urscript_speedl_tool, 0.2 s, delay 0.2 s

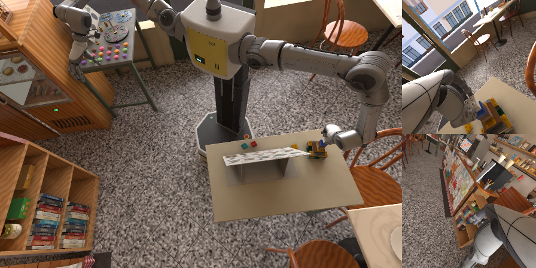R -625 713 746, 0 100 0, -58 0 -82, 104, tips 9 -10 133, 25 112 135, 6 113 135, -11 113 131. L 569 1086 494, 0 100 0, -11 0 -99, 26, tips 15 -29 134, 25 -71 135, 7 -71 135, -11 -47 60. Base. Camera 1268, -10 88 46, 99 11 0

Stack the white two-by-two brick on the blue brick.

speedl(in_tool([0.002, 0.000, -0.001, 0.00, 0.00, 0.00]), a=5) # right
rq_move(0) # right
set_thumb([0.000, 0.000, 0.000]) # right
set_index([0.000, 0.000, 0.000]) # right
set_middle([0.000, 0.000, 0.000]) # right
set_ring([0.000, 0.000, 0.000]) # right
speedl(in_tool([-0.001, -0.001, 0.029, -0.01, 0.03, 0.04]), a=5) # left
rq_move(228) # left
set_thumb([0.000, 0.000, 0.000]) # left
set_index([0.000, 0.000, 0.000]) # left
set_middle([0.000, 0.000, 0.000]) # left
set_ring([0.000, 0.000, 0.000]) # left
set_base([0.000, 0.000, 0.00])
